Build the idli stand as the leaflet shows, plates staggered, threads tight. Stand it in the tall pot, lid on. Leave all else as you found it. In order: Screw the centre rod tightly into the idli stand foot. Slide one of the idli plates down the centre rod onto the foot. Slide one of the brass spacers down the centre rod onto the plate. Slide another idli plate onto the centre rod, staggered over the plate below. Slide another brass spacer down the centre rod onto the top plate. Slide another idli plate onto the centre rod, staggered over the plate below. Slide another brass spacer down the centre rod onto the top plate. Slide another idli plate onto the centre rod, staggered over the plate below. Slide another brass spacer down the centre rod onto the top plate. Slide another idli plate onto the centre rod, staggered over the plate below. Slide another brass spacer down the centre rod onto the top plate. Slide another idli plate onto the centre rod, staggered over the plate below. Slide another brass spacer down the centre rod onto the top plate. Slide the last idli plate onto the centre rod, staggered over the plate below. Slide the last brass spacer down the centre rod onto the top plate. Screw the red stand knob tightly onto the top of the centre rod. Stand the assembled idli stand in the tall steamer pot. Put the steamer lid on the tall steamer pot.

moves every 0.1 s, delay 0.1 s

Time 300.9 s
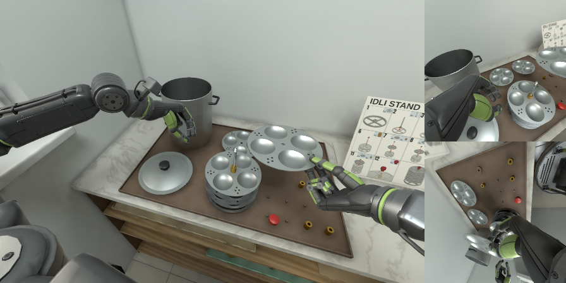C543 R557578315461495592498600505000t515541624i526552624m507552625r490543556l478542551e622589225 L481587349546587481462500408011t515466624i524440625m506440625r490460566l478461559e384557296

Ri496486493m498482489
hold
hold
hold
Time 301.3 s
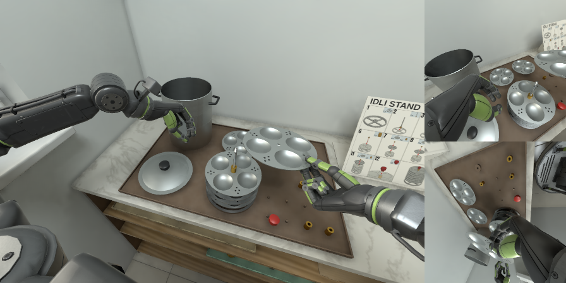C543 R555578315461495592498600505000t515542624i524553625m506552625r490543556l478542551e622590227 L481587349546587481462500408011t515466624i524440625m506440625r490460566l478461559e384556296

hold
hold
R500499500
hold
R501499500
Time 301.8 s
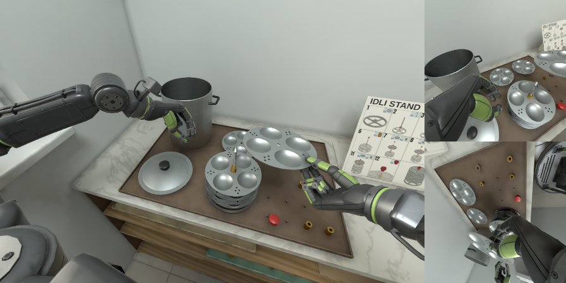C543 R555578316461495592498600505000t515542624i523553625m506552625r490543556l478542551e621590227 L481587349546587481462500408011t515466624i524440625m506440625r490460566l478461559e384556296

R501499499
hold
hold
R493499500
R484499501
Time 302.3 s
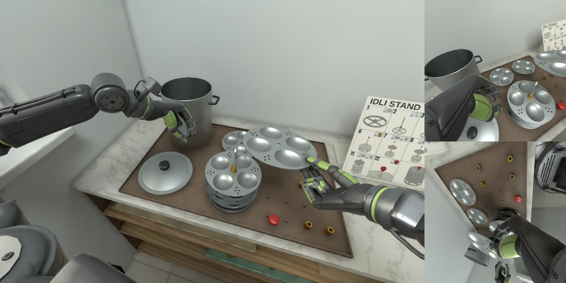C543 R556578316461495592498600505000t515542624i523553625m506552625r490543556l478542551e621590227 L481587349546587481462500408011t515466624i524440625m506440625r490460566l478461559e384556296

R473499503
R466498505
R464499506
R467500505
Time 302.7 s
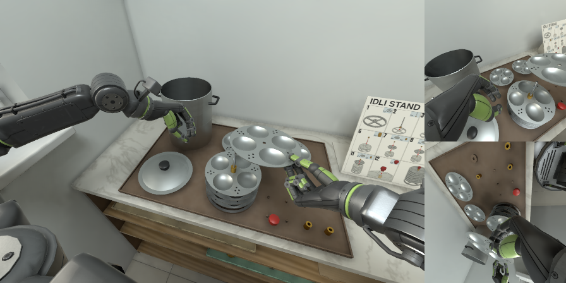C543 R545579318461495592498600505000t515542624i523553625m506552625r490543556l478542551e615594239 L481587349546587481462500408011t515466624i524440625m506440625r490460566l478461559e384556296

R472502503
R478503502i497485493m499483490
R486504501
R491503500
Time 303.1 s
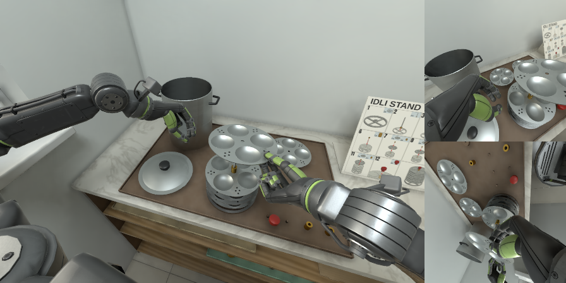C543 R532580320461495592498600505000t515541624i524553624m506552625r490543556l478542551e605597251 L481587349546587481462500408011t515466624i524440625m506440625r490460566l478461559e385556296

Ri495487494
hold
hold
R500503500i497484493
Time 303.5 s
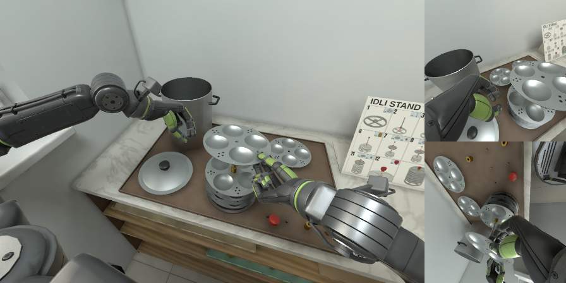C543 R530581321461495592498600505000t515542624i523554625m505552625r490543556l478542551e603598253 L481587349546587481462500408011t515466624i524440625m506440625r490460566l478461559e384556296

R499507501501501500500
R498510501
R497511501500501500500i495488494e498504498
R498510501500502500500
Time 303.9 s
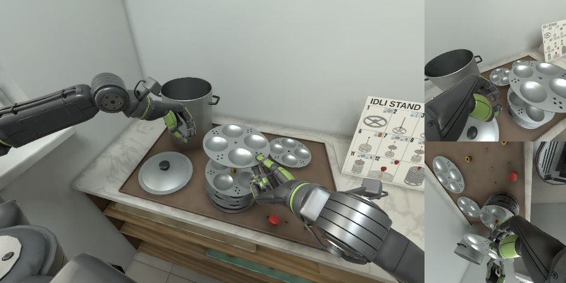C543 R529584322462494592498600505000t515541624i526552625m505552625r490543556l478542551e602600252 L481587349546587481462500408011t515466624i524440625m506440625r490460566l478461559e384556296

R500509500
R500507499i496485493
R501505499
R501503500
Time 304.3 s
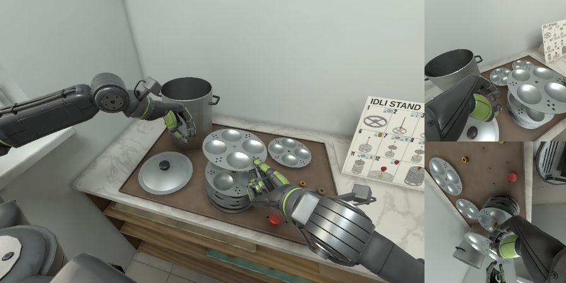C543 R528589322463495593498600505000t515542624i525553625m505552625r490543556l478542551e602602251 L481587349546587481462500408011t515466624i524440625m506440625r490460566l478461559e385556296

R501501500i493489495
R500500499
R499500498t507537478i494487494
R499500497i496483492
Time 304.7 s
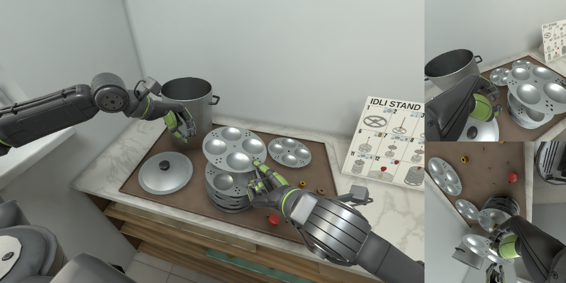C543 R528590323463495593498600505000t514542624i523554625m505552625r490543556l478542551e602603250 L481587349546587481462500408011t515466624i524440625m506440625r490460566l478461559e384556296

R500500496
R502500497i495485493
R503500499i493489494
R502500500
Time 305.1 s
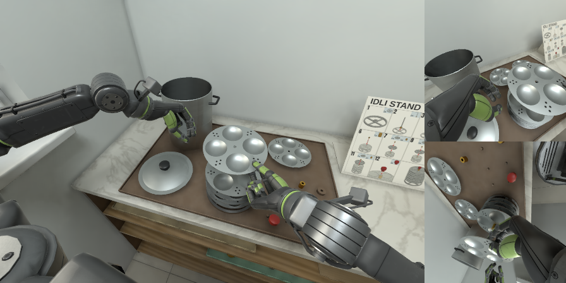C543 R528590322463495593498600505000t515541624i528551624m505553625r490543556l478542551e602603250 L481587349546587481462500408011t515466624i524440625m506440625r490460566l478461559e385556296

R501501501i493487494
R500503500i494484493
R499504498
Rt506536479i495482491
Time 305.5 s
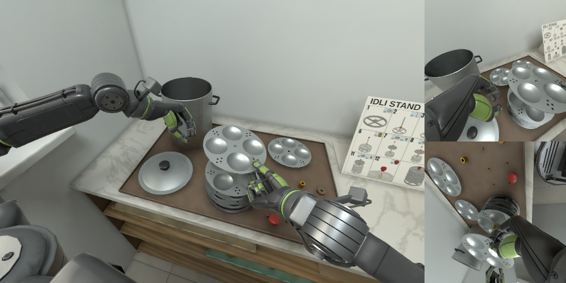C543 R528591323463495593498600505000t515543624i525554625m505552625r490543556l478542551e602604249 L481587349546587481462500408011t515466624i524440625m506440625r490460566l478461559e384556296

hold
hold
R501496498
R501493498
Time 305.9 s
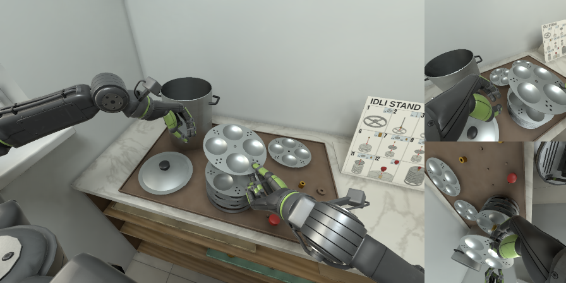C543 R528592323463495593498600505000t514543624i523554625m505552625r490543556l478542551e602604249 L481587349546587481462500408011t515466624i524440625m506440625r490460566l478461559e384556296

R500490499
R500489499
R500490499
R501492499
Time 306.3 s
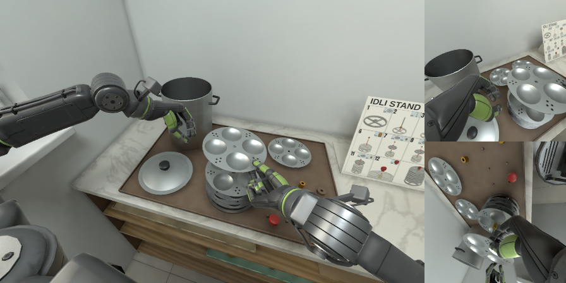C543 R528589322463495593498600505000t514542624i523553625m505552625r490543556l478542551e602603251 L481587349546587481462500408011t515466624i524440625m506440625r490460566l478461559e384556296

R501495498
hold
hold
hold
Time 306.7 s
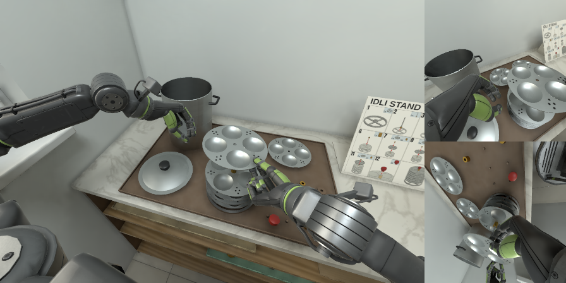C543 R528587322463495593498600505000t514542624i523553625m505552625r490543556l478542551e602602252 L481587349546587481462500408011t515466624i524440625m506440625r490460566l478461559e384556296

R502499498499500499500
R503498497498500497500
R504497496498500496500
R504499496498500497500
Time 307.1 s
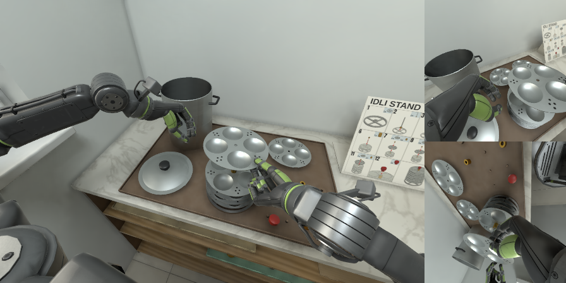C543 R529587322463498593501600503000t514542624i523553625m505552625r490543556l478542551e602600253 L481587349546587481462500408011t515466624i524440625m506440625r490460566l478461559e384556296

R503501497498500498500
R501503498
R500502499
R501501500
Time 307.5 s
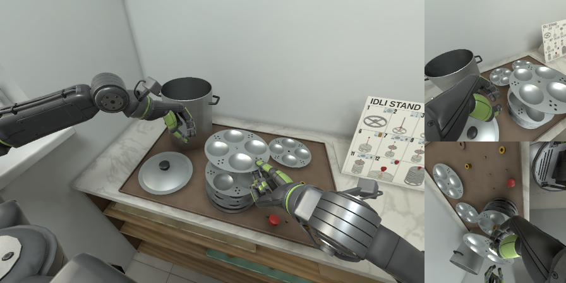C543 R530588321463502593504600500000t514542624i523553625m505552625r490543556l478542551e602599254 L481587349546587481462500408011t515466624i524440625m506440625r490460566l478461559e384556296

R500501499
R499500498
R499500497
R501500496
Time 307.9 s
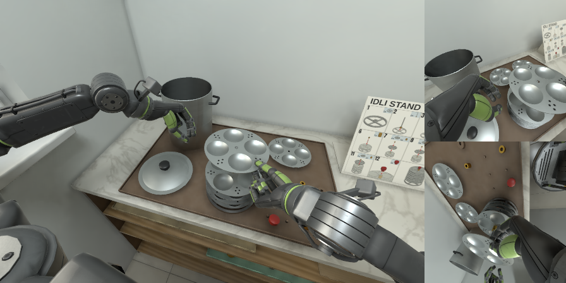C543 R529588321463501593504600500000t514542624i523553625m505552625r490543556l478542551e602600253 L481587349546587481462500408011t515466624i524440625m506440625r490460566l478461559e384556296

R502500497
R503500498
R502500500
R501500501
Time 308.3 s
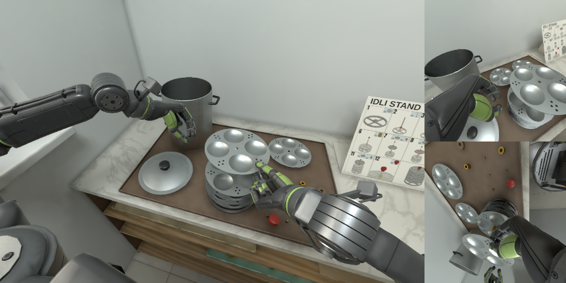C543 R530589321463501593504600500000t514542624i523554625m505552625r490543556l478542551e603600252 L481587349546587481462500408011t515466624i524440625m506440625r490460566l478461559e384556296

R500502500
R499504498
R500503497
hold
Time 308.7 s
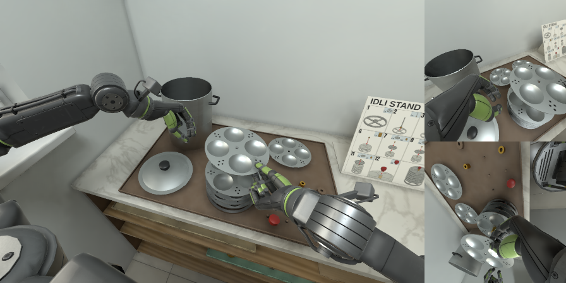C543 R530590321463501593504600500000t515542624i523554625m505552625r490543556l478542551e602601252 L481587349546587481462500408011t515466624i524440625m506440625r490460566l478461559e384556296

hold
R500496499
R500492499
R500490499
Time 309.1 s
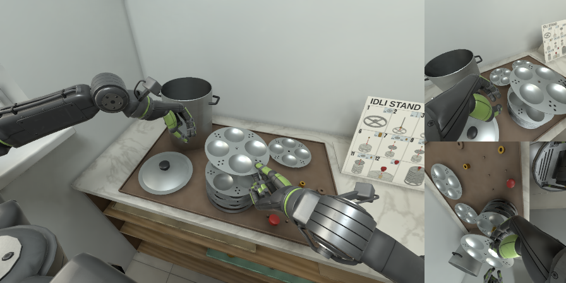C543 R530590321463501593504600500000t515542624i523554625m505552625r490543556l478542551e602601252 L481587349546587481462500408011t515466624i524440625m506440625r490460566l478461559e384556296

R501490498
R501491498
R501492499
R501495499
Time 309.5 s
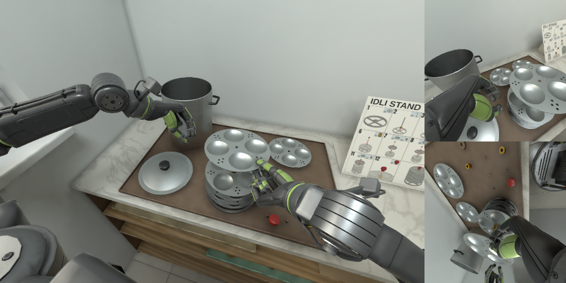C543 R530586321463502593504600500000t515542624i523554625m505552625r490543556l478542551e602599254 L481587349546587481462500408011t515466624i524440625m506440625r490460566l478461559e384556296

hold
Rt506535480i496482491
hold
hold
